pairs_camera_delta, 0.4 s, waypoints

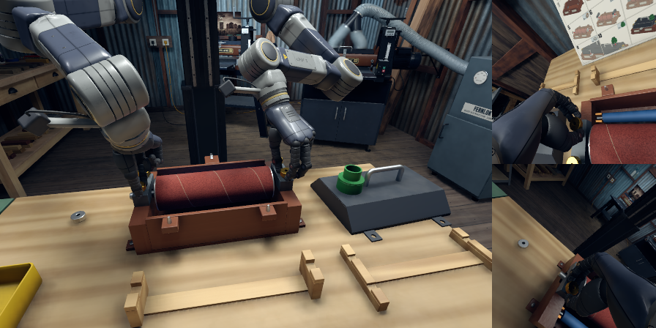R -210 43 500, 0 88 48, -29 -46 84, 18, tips 14 30 124, 24 62 126, 6 64 125, -10 41 64, -21 40 58. L 84 15 549, 0 87 49, -62 -38 69, 18, tips 16 -30 124, 24 -63 126, 6 -64 125, -10 -40 64, -21 -39 57. Base. Camera 397, 0 -88 -48

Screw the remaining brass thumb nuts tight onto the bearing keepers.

R: position x=+0 y=+0 z=+0 rotation rx=-0.2 ry=+43.3 rz=+23.7 grip=-16 thumb thumb_x=+4 thumb_y=+17 thumb_z=-5 index index_x=-1 index_y=-9 index_z=-3 middle middle_x=+0 middle_y=-8 middle_z=-3 ring ring_x=+0 ring_y=+0 ring_z=-3 little little_x=+0 little_y=+0 little_z=-3 | L: position x=+1 y=+0 z=+1 rotation rx=+0.3 ry=+43.0 rz=+23.6 grip=-15 thumb thumb_x=+1 thumb_y=-17 thumb_z=-6 index index_x=-1 index_y=+10 index_z=-3 middle middle_x=+0 middle_y=+6 middle_z=-2 ring ring_x=+0 ring_y=+0 ring_z=-4 little little_x=+1 little_y=+0 little_z=-3 | base forward=+0 left=+0 turn_left=+0.0
